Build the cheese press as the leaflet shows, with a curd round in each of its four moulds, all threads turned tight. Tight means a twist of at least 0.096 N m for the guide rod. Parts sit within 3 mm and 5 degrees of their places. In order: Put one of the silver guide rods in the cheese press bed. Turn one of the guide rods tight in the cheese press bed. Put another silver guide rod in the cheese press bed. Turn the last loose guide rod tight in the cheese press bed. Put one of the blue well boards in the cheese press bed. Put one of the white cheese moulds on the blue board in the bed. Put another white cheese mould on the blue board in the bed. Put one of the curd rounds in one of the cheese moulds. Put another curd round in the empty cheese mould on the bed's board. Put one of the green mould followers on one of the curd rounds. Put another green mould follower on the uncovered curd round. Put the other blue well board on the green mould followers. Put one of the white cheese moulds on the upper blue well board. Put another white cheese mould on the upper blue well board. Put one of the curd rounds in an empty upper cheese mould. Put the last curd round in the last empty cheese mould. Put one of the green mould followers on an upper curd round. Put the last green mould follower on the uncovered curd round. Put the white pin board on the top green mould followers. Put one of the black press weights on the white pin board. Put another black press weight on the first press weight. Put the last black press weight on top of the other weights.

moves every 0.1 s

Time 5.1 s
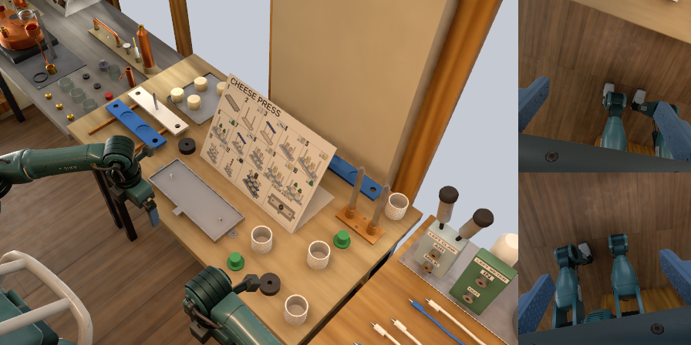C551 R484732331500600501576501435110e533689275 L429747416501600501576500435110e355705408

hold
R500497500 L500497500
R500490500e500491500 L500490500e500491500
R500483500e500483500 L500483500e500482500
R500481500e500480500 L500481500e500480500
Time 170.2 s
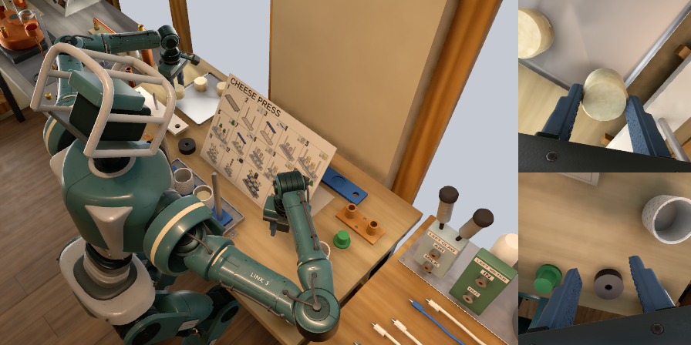C551 R521770412500600500596500473051e532721338 L431785570500600500458501409046e365720536

L514473460500498501508
L515476454499497501500
L516481452499497500500
L517484450499497500500
L517487448e512490502
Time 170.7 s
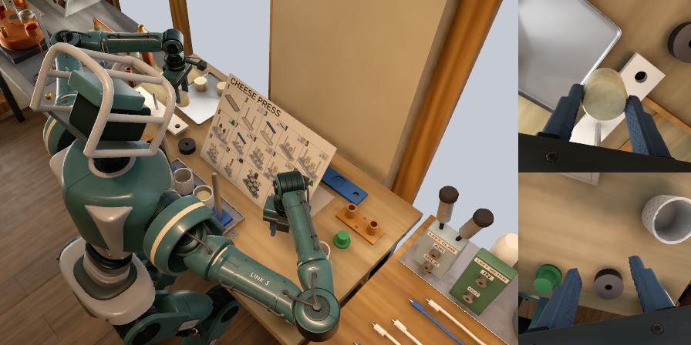C551 R521770412500600500596500473051e532721338 L439773545500600500462500407045e365715536

L518489449500498500500
L518491448500497500500
L518493448499497500500
L517494448499497500500e529488502
L515495447499497500500e531487501
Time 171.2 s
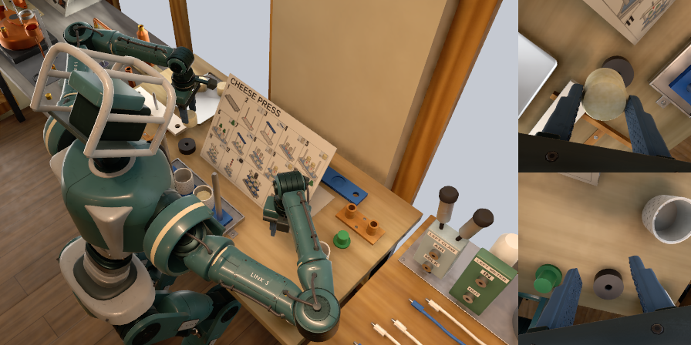C551 R521771412500600500596500473051e532721338 L449768517500600500467500406045e378709537

L513496447500497500500e535487499
L508497446500497500500e534488498
L502498445e535488495
L496500446499498500500e532489494
L491503447499498500500e533490492
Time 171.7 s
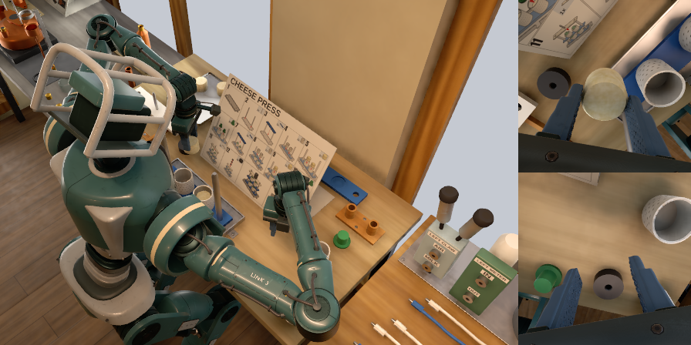C551 R521770412500600500596500473051e532721338 L452767487500600501471501404045e397703535

L489506452e532491491
L489507461500499500500
L492505475
L496502490
L499501498499500500500
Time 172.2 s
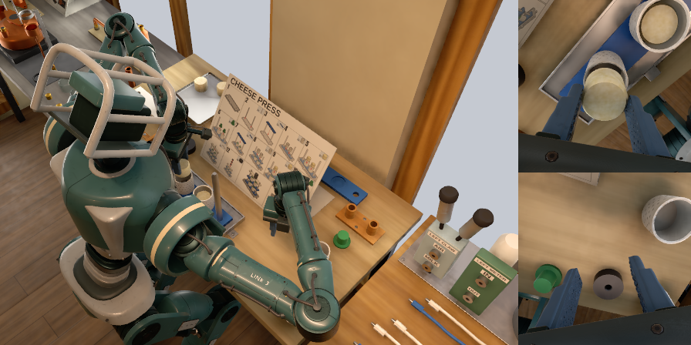C551 R521770412500600500596500473051e532721338 L448769469500600501473501404045e409699531

hold
hold
L500510499
L500519499
L500519500
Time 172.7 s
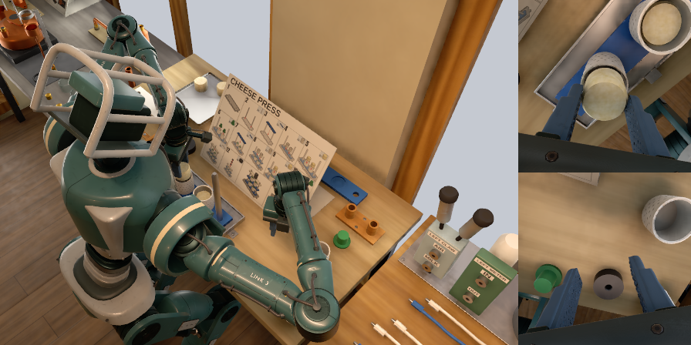C551 R521770412500600500596500473051e532721338 L448774469500600500473500404045e411702532

L500515500
L500512500
L500510500
L500505500
hold
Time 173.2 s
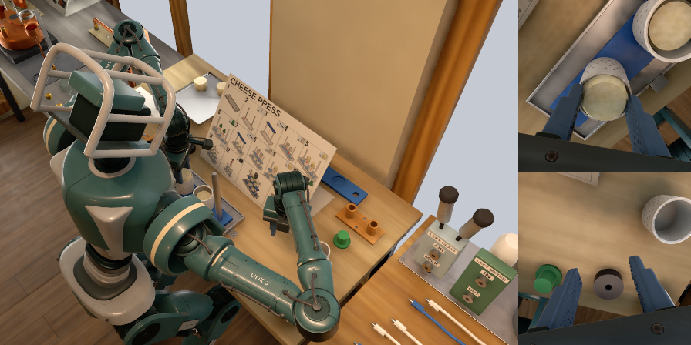C551 R521770412500600500596500473051e532721338 L448780469500600500473500404045e413706532

hold
R511503503501500499500 L500500500500500500518
R523506506502500499500
R534509510504500499500
R541511513505500499500
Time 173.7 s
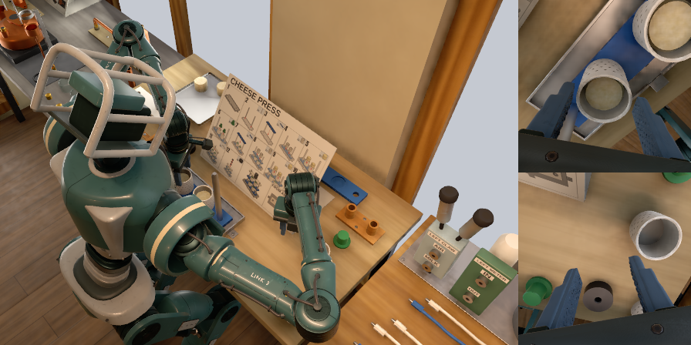C551 R530773414501600503596500473051e532722338 L448780469500600500473500404063e413706532

R545512513505500498500
R547513513506500498500 L500498500
R547513513506500498500e504498509 L501488502
R545513513505500498500 L502477506500498500500
R538512512505500498500 L505472519500495500500
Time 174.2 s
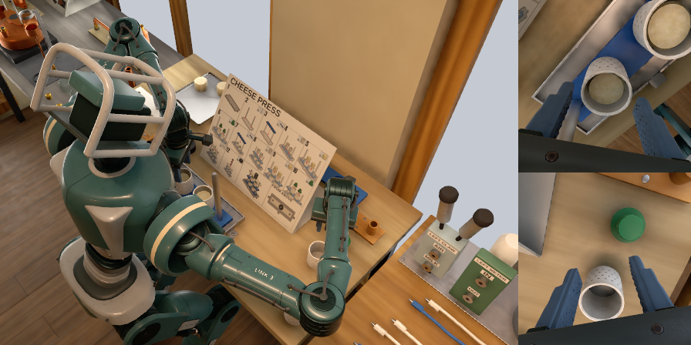C551 R555779422503599513596500473051e535722342 L448775470500600500474500403063e410703532

R528512508504500498500 L508474532500492500500
R515507505 L508481544500490500500
L505488551500490500500
L500496554500490500500e458507506
L496501555500491500500
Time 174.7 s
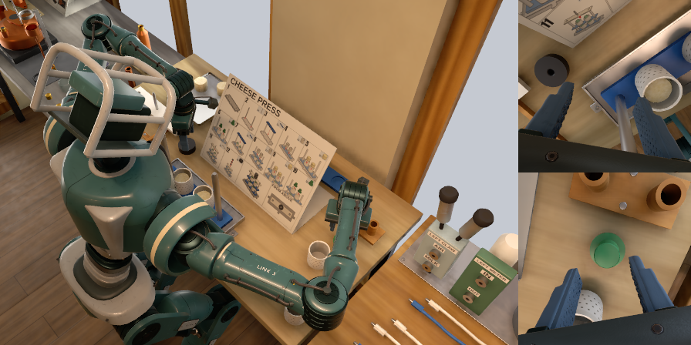C551 R563783424505599516596500473051e536722344 L451766494500600499491499400063e389703536

L492503555501491500500
L488504554501491500500
L485505554501492500500
L483505553500492500500
L483505552501492500500e474509496
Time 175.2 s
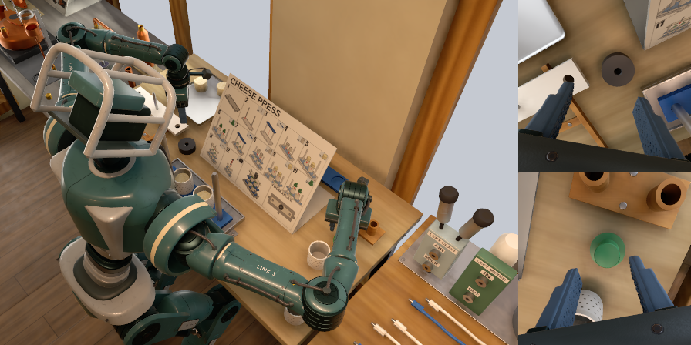C551 R563783424505598517596500473051e536722344 L444768524500600499508499400063e370711536

L483505552501492500500e479504495
L483504552501492500500
L484504551501492500500
L486504544500493500500
L489503533500494500500
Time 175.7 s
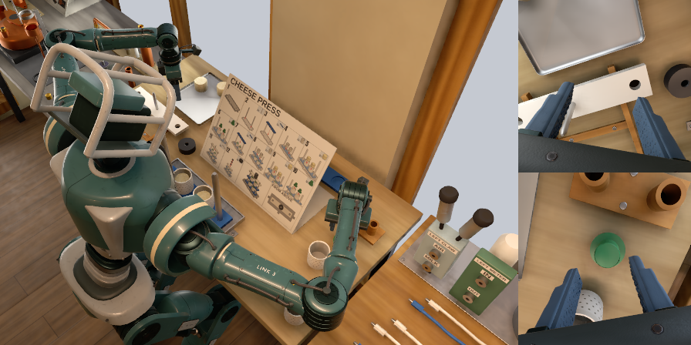C551 R563783424505599516596500473051e536722344 L434770551500600499522499403063e361714534

L494501518
hold
hold
hold
hold
hold
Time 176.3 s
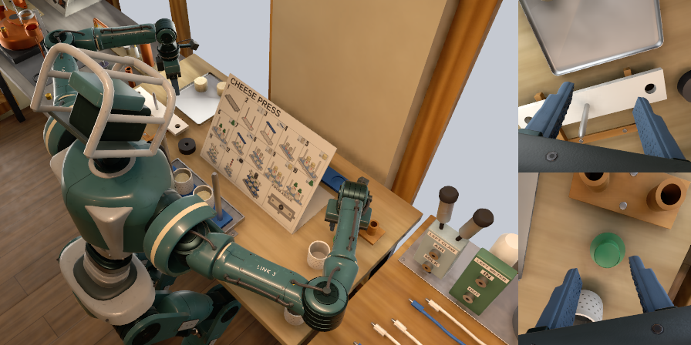C551 R563783424505599516596500473051e536722344 L433770556500600500525500403063e361715534

L501500499
hold
hold
hold
R502510501
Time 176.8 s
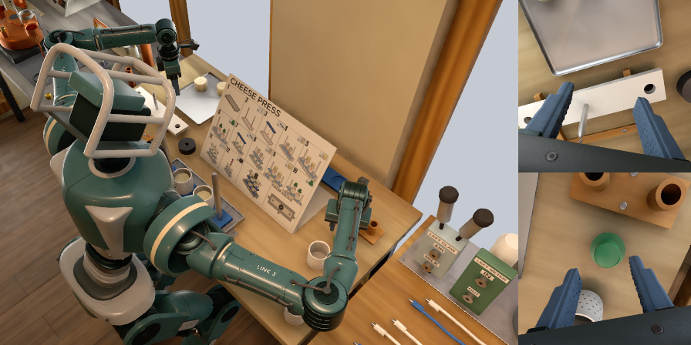C551 R563783424505598517596500473051e536722344 L433770556500600500525500403063e361715534

R504520503
R504522504
R502518503
R500515502
R500512502
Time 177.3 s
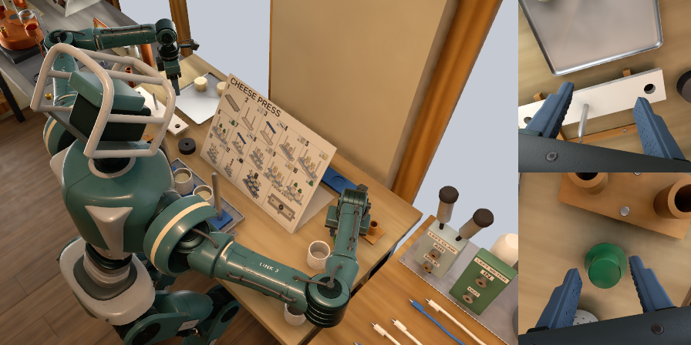C551 R564793426505599516596500473051e537724347 L433770556500600500525500403063e361715534

R500507501
R501502500
hold
hold
R500500500500500500460
R500500500500500500460
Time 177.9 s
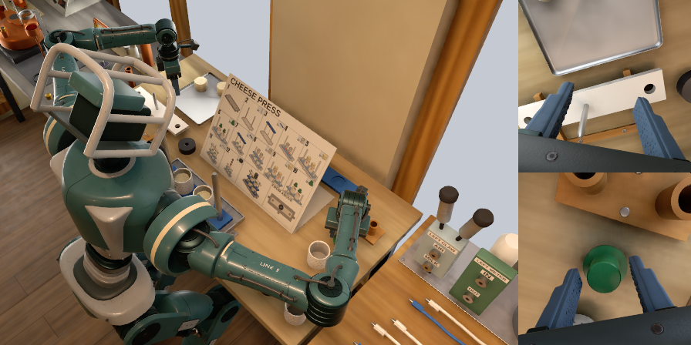C551 R565795426505599516596500473046e538725347 L433770556500600500525500403063e361715534

R500500500500500500460
R500500500500500500460
R500500500500500500467
hold
hold
Re501493501 Le500500500
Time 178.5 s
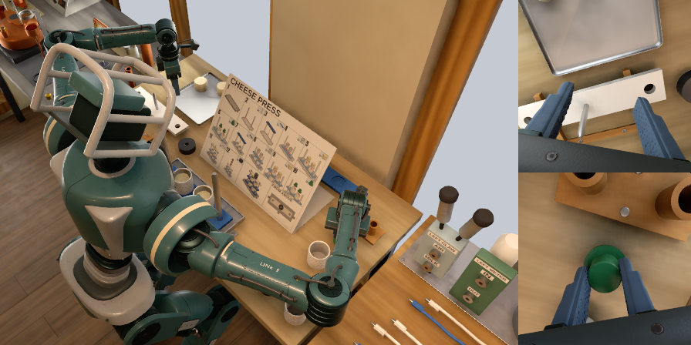C551 R565795426505599516596500473030e538725347 L433770556500600500525500403063e361715534

Re500488502
Re501488504
Re501489504
Re501490504
Re501488505
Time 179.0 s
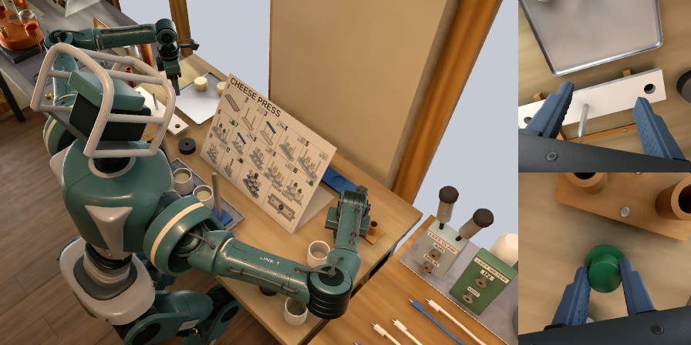C551 R565795426505599516596500473030e538719349 L433770556500600500525500403063e361715534

R500496500
R499488500
R494479500e497494495
R484469500500499501500e494491489
R473464500500498501500
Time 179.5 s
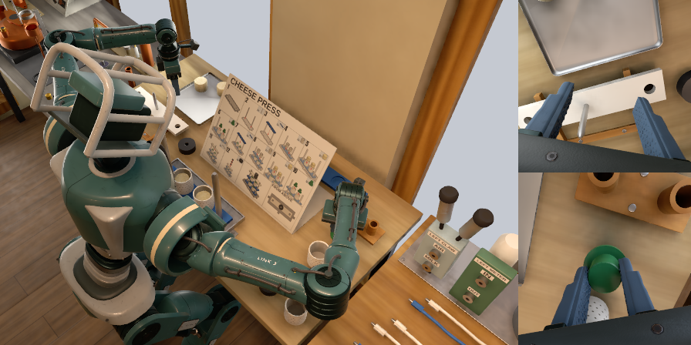C551 R560784426504598517597500474030e537715347 L433770556500600500525500403063e361715534

R463464502500497500500
R457468505500497500500
R454472508500497500500
R453476512499497501500
R453479517499496501500e505480518
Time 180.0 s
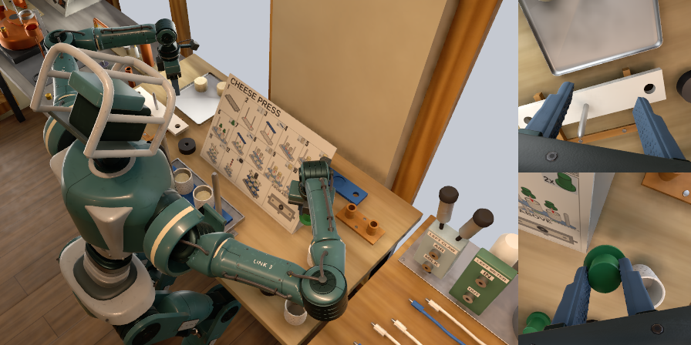C551 R536768430504599517598500480030e535711345 L433770555500600500525500403063e361715534

R454481522500496500500
R454484526500497500500
R454488529500497501500
R454491530500496501500e503472546
R454493531501496501500e499472550
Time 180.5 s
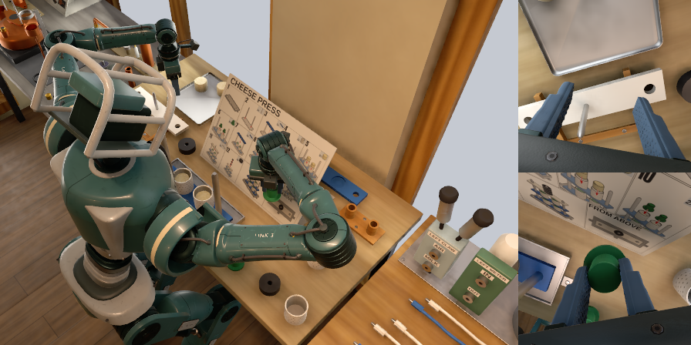C551 R511761445503599516599499486030e538697365 L433770556500600500525500403063e361715534

R453495531501496500500e496475553
R453498529500496501500e492479554
R452501528500496501500e488482555
R451503526501496501500e485485554
R450506523501496500500e481488553
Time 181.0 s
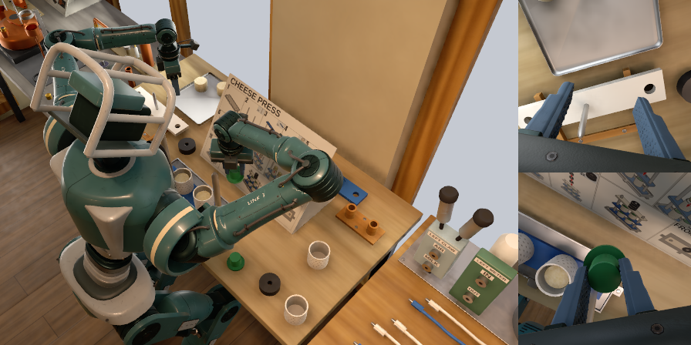C551 R484761459502599517600499494030e533685394 L433770556500600500525500403063e361715534

R449509521501496500500e477491553
R448511518501495501500e473494551
R448513516501495501500e470497549
R448514514501496501500e467500547
R452514513500496501500e466502542
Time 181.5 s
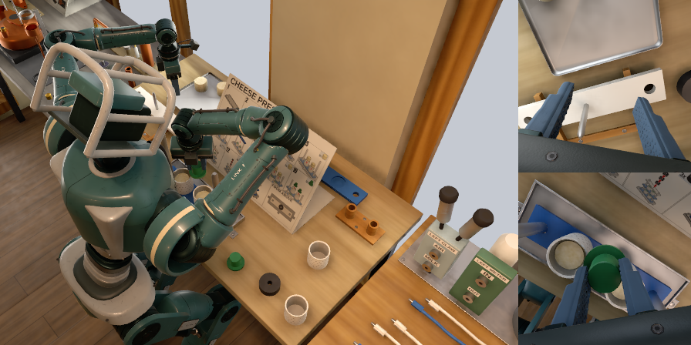C551 R456768468500599517600499502030e517682422 L433770556500600500525500403063e361715534

R460512511500497501500e469502532
R473508508501498501500e475498519
R488503504
hold
R500500500
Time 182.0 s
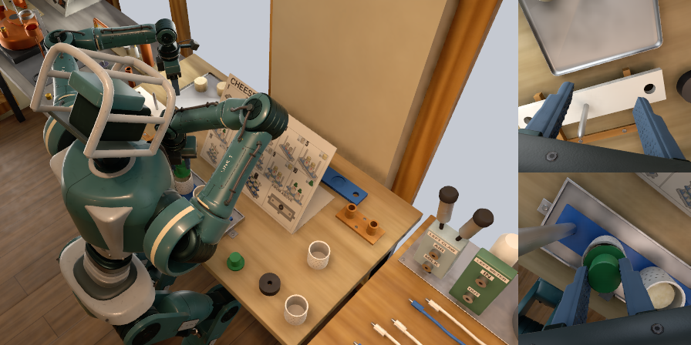C551 R446771471499598518600500504030e506681431 L433770556500600500525500403063e361715534

hold
hold
R500501500
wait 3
R500499500
R501498500500499499500
